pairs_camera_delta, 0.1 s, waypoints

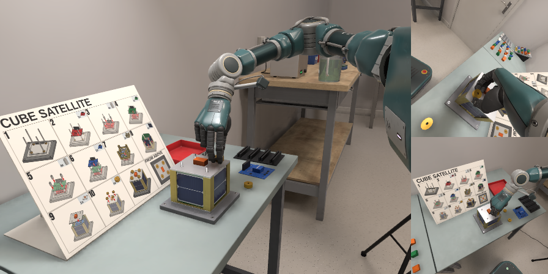R 33 46 815, 0 95 30, -31 29 -91, 18, tips 15 31 124, 23 64 125, 6 63 125, -10 40 63, -21 39 57. Base. Camera 420, -1 -95 -31

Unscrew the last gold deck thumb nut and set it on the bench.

position x=+0 y=+0 z=-1 rotation rx=+0.3 ry=-26.6 rz=-8.6 grip=-14 thumb thumb_x=+2 thumb_y=+10 thumb_z=-2 index index_x=+0 index_y=-3 index_z=-1 middle middle_x=+0 middle_y=-3 middle_z=-1 ring ring_x=+0 ring_y=+0 ring_z=-4 little little_x=+0 little_y=+1 little_z=-3 | base forward=-1 left=+0 turn_left=+0.0
